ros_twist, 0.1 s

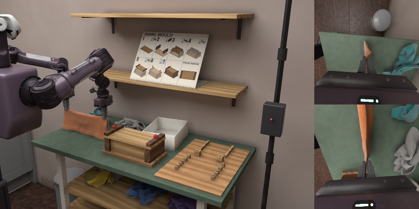R 573 -94 1000, 0 0 -100, 100 -3 0, 4. L 582 210 1000, 0 0 -100, 100 -3 0, 4. Base. Camera -702 -1145 1588, 84 46 -30, 48 -88 0

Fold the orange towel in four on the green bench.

right_twist: {linear: {x: -0.021, y: 0.001, z: 0.006}, angular: {x: -0.02, y: -0.03, z: 0.00}}
right_gripper: {position: 0.000}
left_twist: {linear: {x: -0.017, y: 0.001, z: 0.011}, angular: {x: 0.00, y: -0.06, z: 0.03}}
left_gripper: {position: 0.000}
cmd_vel: {linear: {x: 0.000, y: 0.000}, angular: {z: 0.00}}
